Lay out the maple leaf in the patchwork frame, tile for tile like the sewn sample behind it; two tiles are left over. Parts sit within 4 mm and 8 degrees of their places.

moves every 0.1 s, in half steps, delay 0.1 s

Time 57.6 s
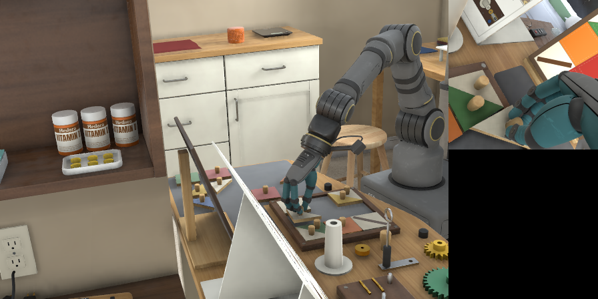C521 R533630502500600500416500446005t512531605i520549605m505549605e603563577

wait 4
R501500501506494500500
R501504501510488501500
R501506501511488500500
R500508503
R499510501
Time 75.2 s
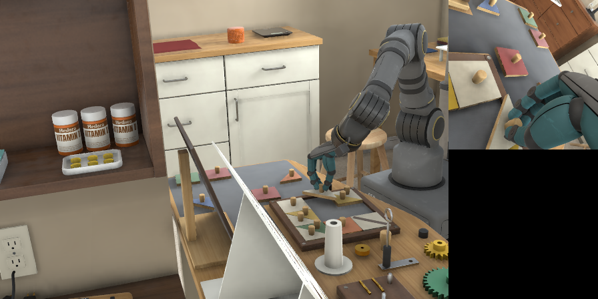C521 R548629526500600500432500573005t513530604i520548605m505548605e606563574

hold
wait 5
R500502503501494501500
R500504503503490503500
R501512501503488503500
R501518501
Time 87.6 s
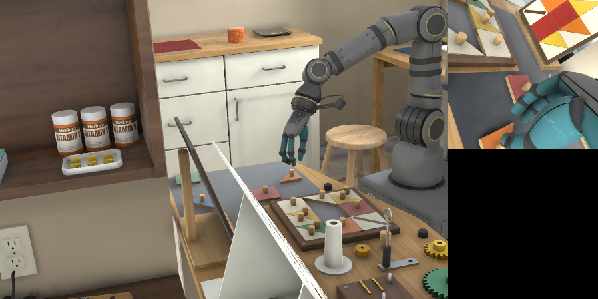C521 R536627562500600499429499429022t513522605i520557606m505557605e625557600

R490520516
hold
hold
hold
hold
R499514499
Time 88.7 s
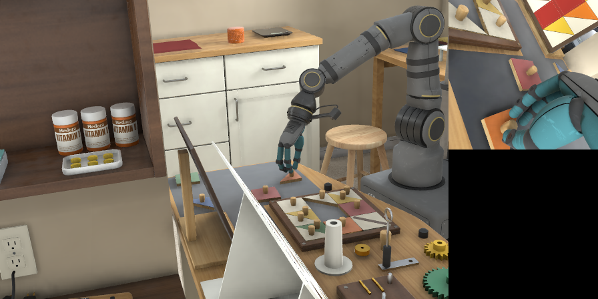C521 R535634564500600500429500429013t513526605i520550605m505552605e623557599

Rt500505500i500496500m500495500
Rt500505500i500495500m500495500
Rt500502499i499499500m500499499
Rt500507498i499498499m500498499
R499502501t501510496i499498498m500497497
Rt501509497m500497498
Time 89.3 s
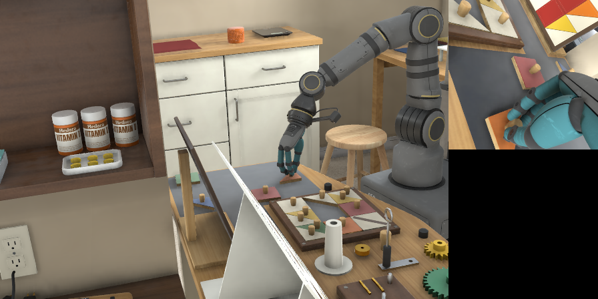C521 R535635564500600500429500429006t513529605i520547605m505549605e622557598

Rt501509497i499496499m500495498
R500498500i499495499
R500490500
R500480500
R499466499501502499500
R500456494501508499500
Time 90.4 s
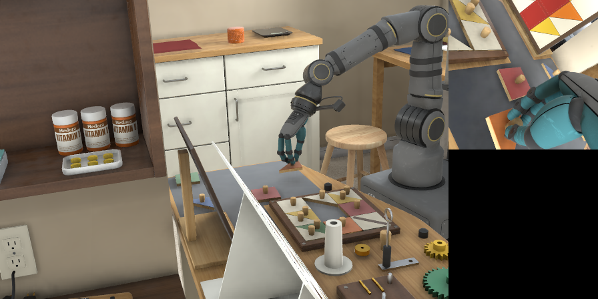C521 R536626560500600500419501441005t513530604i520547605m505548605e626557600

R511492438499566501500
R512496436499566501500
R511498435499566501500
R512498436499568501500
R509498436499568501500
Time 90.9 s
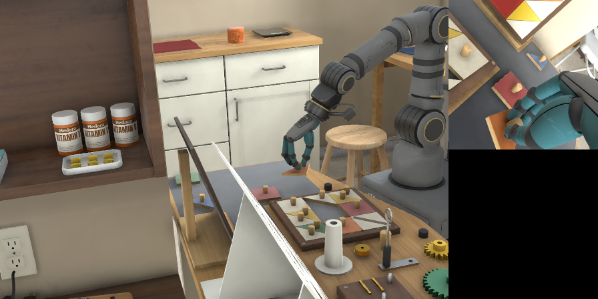C521 R539625548501600501402501479005t513530604i520547605m505548605e628557596

R511498438500568503500
R509498436500568503500
R509498436500568503500
R509498436499568501500
R512500436499568501500
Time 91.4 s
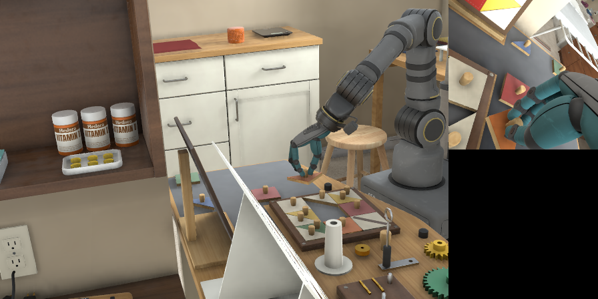C521 R541625535500600501404500527005t513530604i520547605m505548605e616558588

R513500438499568501500
R512500439500564500500
R511500443500560500500
R508506452500552500500
R507512462500542500500
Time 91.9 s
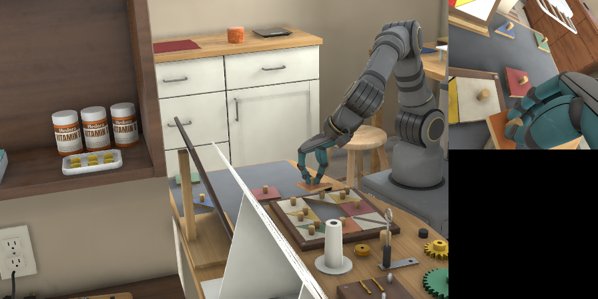C521 R543624524500600500421500561005t513530604i520547605m505548605e604562579

R504524476500528500500
R503534486500516500500
R501530493
hold
R499508501
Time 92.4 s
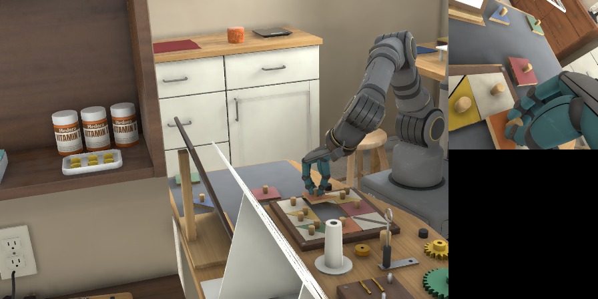C521 R544629520500600500431500573005t513530604i520547605m505548605e598567571

hold
hold
hold
R501502501501498504500
R504504501504496507500
R504508501
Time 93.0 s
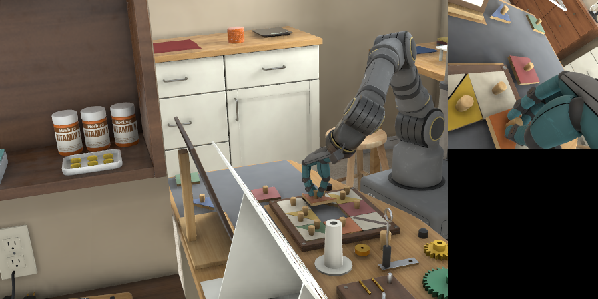C521 R544630520500600500431500573005t513530604i520547605m505548605e598567572

R503510500503498506500
R500512500
R499514501
R499514504t500507498
R499512507t500505499i499496499m500496499
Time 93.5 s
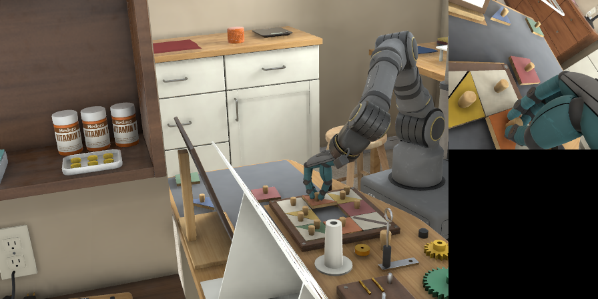C521 R544632520496600502430496572005t513530604i520547605m505548605e599567571

Rt500502500i500499500m500499500
R499504504t500500499i500501500m500501500
Rt500499500i500502500m500502500
Ri500502500m500502500
Rt500498500i500503500m500503500
Rt500495500i500507500m500506500
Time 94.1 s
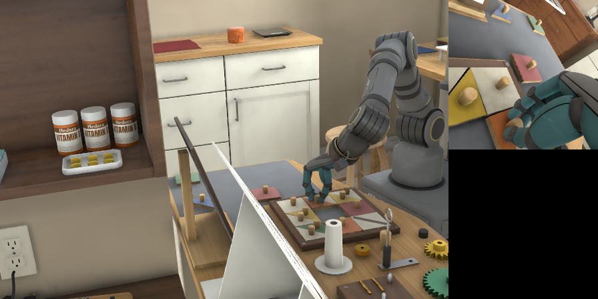C521 R544633521496600502430496572009t513528605i520549606m505550606e599567571

Rt500494500i500507500
hold
hold
R499486501
R499474501
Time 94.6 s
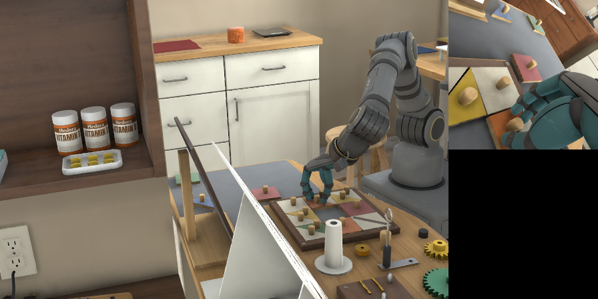C521 R544634521496600502430496572021t513522605i520556606m505556606e599567571

R496462504
R487458510
R469464523499498499500
R448472539499496499500
R424482557499492496500
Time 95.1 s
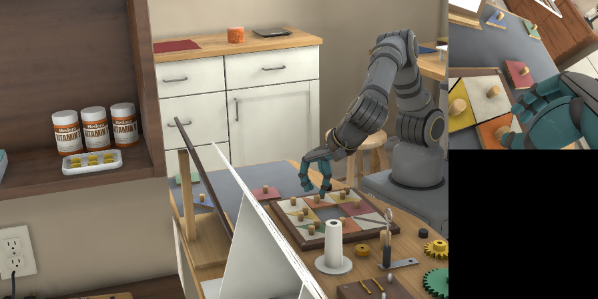C521 R542627522496600502430496571021t513522605i520556606m505556606e600566573

R406490573499490496500
R396494580499490496500
R399498580499490496500e475500534
R412504570
R429512556499492499500
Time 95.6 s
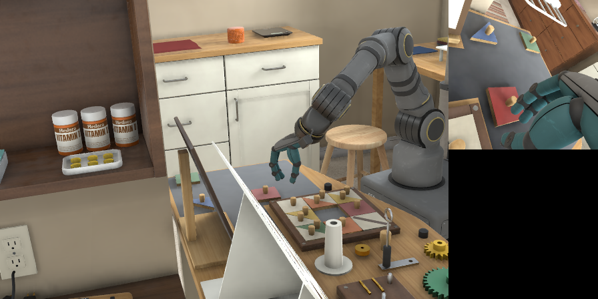C521 R527626534499600501426499568021t513522605i520556606m505556606e597565578

R452520537
R472524523
R486520511
hold
hold
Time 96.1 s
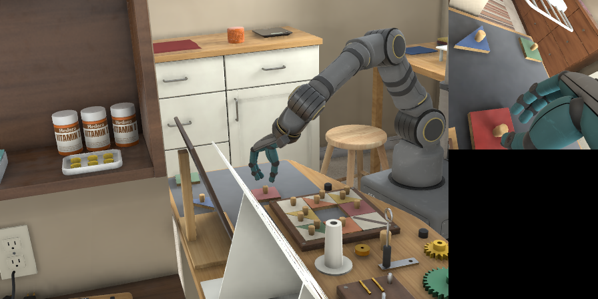C521 R517629541500600500424500565021t513522605i520556606m505556606e594566581

hold
hold
R501512501
R501524501t500504500i500496500m500496500
R501532501t500506500i500493500m500494500
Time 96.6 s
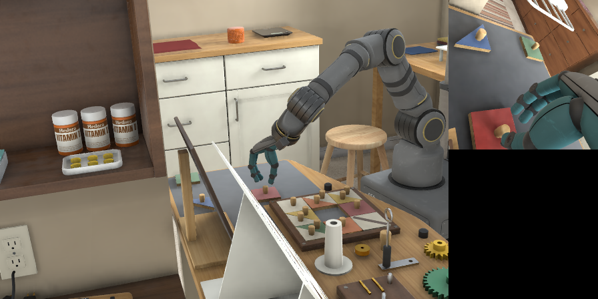C521 R517630542500600500424500565021t513522605i520556606m505556606e594566581

R500532500t500506500m500494500
R500524500t500506500i499493500m500494500
R500514500t500505500i499493500m500494500
Rt500505500i500493500m500494500
R500504500t500503499i500497499m500498499
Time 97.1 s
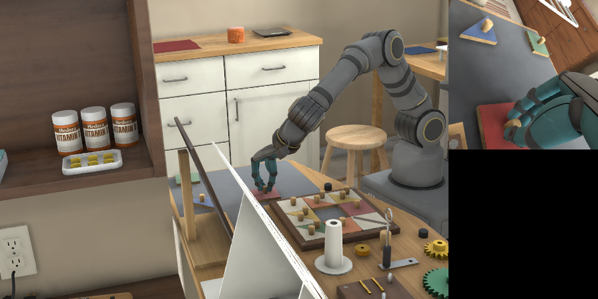C521 R517635542499600500424499565007t513529605i520548607m506548606e593567580

Rt501508497i499496497m500497497
Rt501510496i498496497m500496497
hold
Rt501509497
R500498500m499496498
R499490501
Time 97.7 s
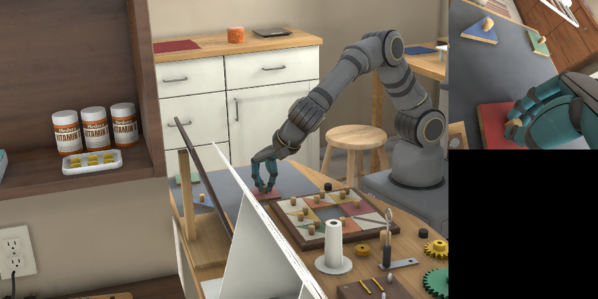C521 R517635541500600500424500565005t513530604i520547606m506548605e593567580

R500480500
R503466497
R510454490
R525450474
R542452457500498500500
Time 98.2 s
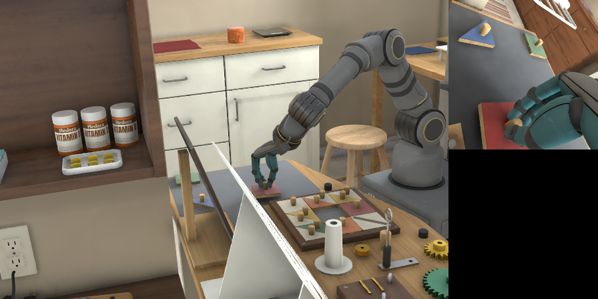C521 R518631541500600500424500565005t513530604i520547606m505548605e594566580

R564464434500496500500
R581476417
R594488404500494500500
R599494401
R596498401500494497500
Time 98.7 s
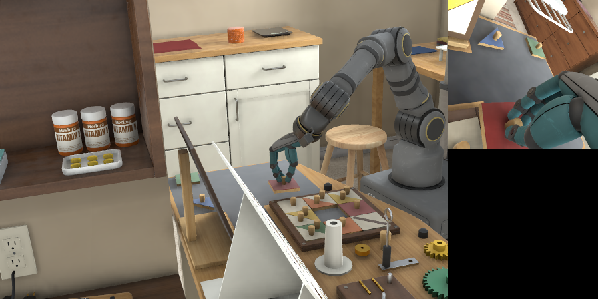C521 R529625529499600500423499563005t513530604i520547606m505548605e598565577

R591500407
R577504421500496497500
R562508437500496500500
R542520460
R525532477
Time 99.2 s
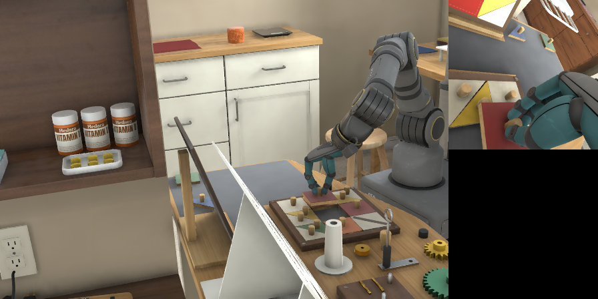C521 R546625512500600500421500561005t513530604i520547606m505548605e599568570

R511530489
R504520496e490506499
hold
hold
hold
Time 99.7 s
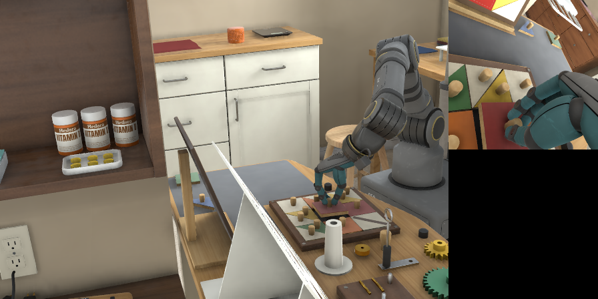C521 R549630509500600500420500560005t513530604i520547606m505548605e599569568

hold
R499502501504494499500
R500504500508490497500
R500506500508488497500
R501508501
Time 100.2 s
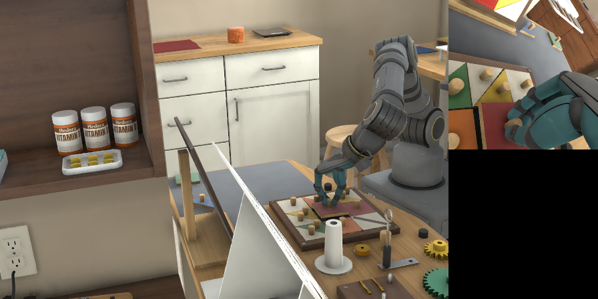C521 R549630509501600503418499557005t513530604i520547606m505548605e598569567

R500512503
R499514501
R499512501
R499510501t500506498m500497499
R499506501t500502500i500499500m500499500
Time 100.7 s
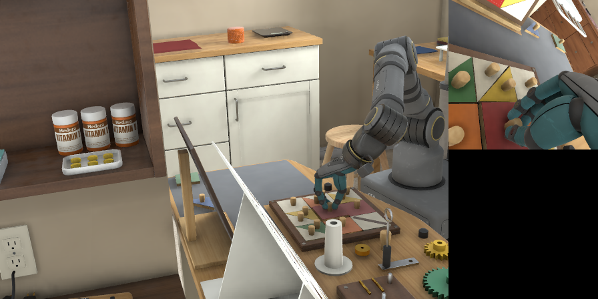C521 R549632509501600504417498556005t513530604i520547606m505548605e598570567

R499506501t500499500i500501500m500501500
Rt500499500i500502500m500501500
Rt500498500i500502500m500502500
Rt500498500i500503500m500503500
Rt500494500i500507500m500507500
hold
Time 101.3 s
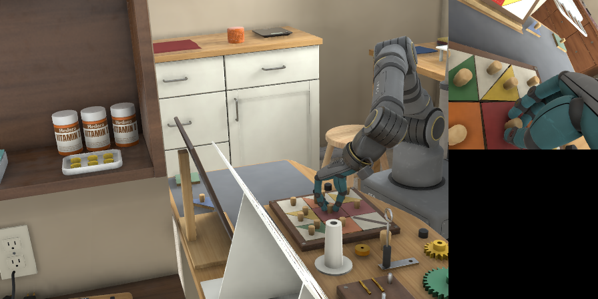C521 R549633509501600504417498556010t512527605i520550606m505550606e598570567

hold
hold
R499486501
R500470503
R501444504496500501500
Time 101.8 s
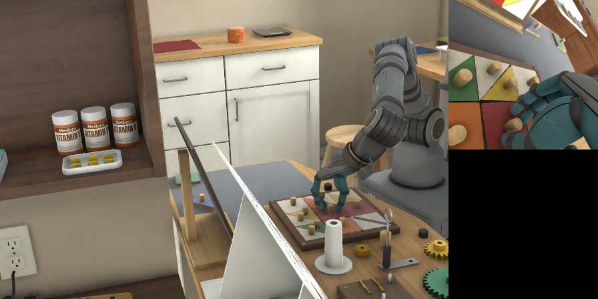C521 R549633509501600504417498556021t512522605i520556606m505556606e598570567

R506420508492500503500t500498500i500502500m500502500
R516398521t500493500i500507500m500508500
R527382535t500487500i500513500m500513500
R543378553497500500500t500487500i500512500m500512500
R556384566
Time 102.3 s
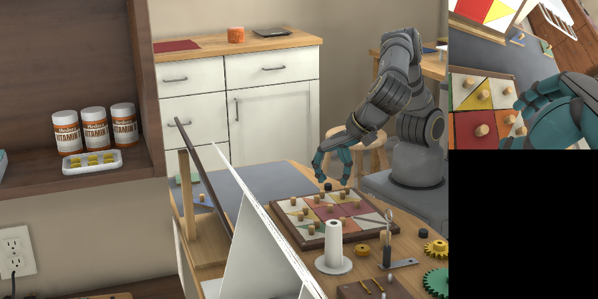C521 R552616512500600500417499556038t512514605i520565606m505565606e602565572

R563402576
R563424576
R553446566
R540466550
R523480531
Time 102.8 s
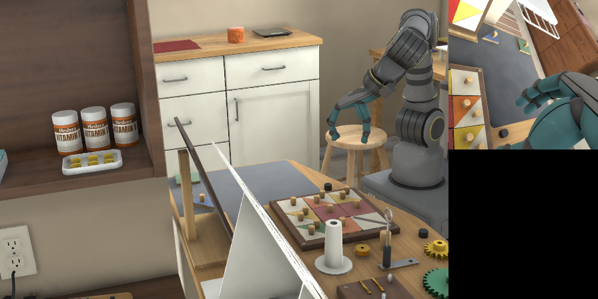C521 R563600525499600500417500556050t512508605i520570606m505570606e616558584

hold
hold
hold
hold
R499500501
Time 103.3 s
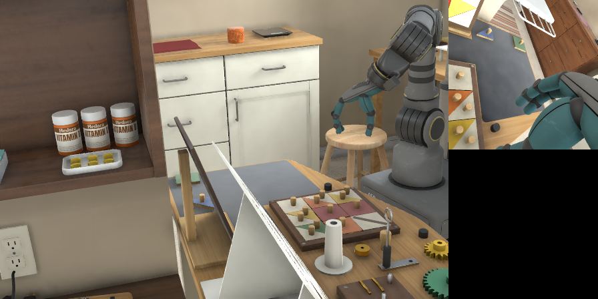C521 R565598527500600500417500556050t512508605i520570606m505570606e619557587

hold
hold
hold
hold
hold
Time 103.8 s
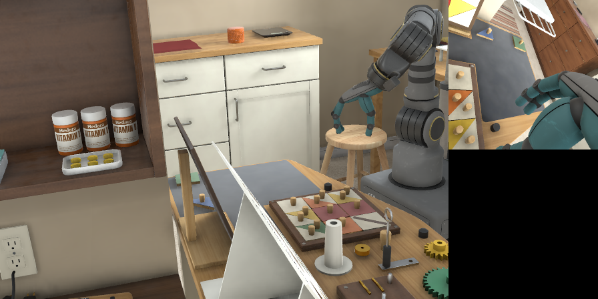C521 R565598527500600500417500556050t512508605i520570606m505570606e619557587

done
